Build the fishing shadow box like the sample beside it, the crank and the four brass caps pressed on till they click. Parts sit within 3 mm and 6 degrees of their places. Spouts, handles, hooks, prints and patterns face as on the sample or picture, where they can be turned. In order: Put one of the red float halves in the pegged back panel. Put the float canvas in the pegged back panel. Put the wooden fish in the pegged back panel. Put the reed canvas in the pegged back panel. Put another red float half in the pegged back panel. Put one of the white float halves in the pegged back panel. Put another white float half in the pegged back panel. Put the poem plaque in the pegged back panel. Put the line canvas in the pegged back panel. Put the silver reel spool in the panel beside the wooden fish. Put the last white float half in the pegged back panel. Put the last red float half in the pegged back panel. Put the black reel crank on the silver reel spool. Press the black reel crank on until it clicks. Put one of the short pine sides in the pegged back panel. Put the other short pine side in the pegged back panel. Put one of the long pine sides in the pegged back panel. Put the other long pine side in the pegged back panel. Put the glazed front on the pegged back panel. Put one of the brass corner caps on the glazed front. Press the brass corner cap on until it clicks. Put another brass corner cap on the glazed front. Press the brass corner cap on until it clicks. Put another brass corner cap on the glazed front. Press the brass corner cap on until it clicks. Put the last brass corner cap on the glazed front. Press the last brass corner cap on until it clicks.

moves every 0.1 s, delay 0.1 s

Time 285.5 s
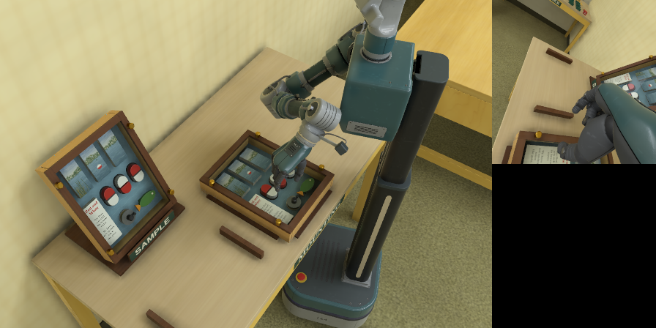C551 R529775451497600497417496444033t515514624i515580626m506544574r490540566l479539560e527771533

done
